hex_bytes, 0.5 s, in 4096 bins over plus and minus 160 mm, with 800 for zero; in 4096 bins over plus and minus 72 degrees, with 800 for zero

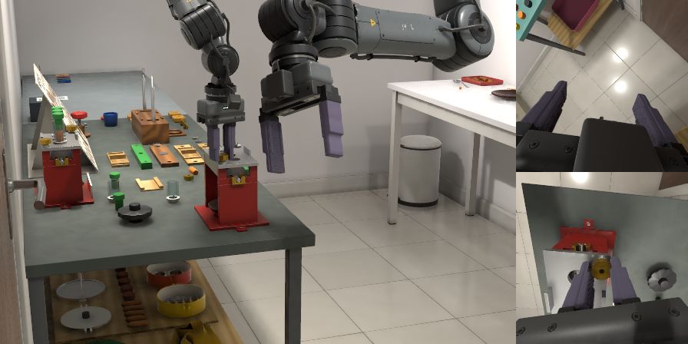R -82 420 1655, 0 100 0, -85 0 -53, 26. L 62 266 1030, 9 88 -46, -72 37 58, 94. Base. Camera 593, 0 27 96, 100 0 0

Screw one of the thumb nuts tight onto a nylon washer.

8067F98027F47FAE86FFC800800800800800800000800800800
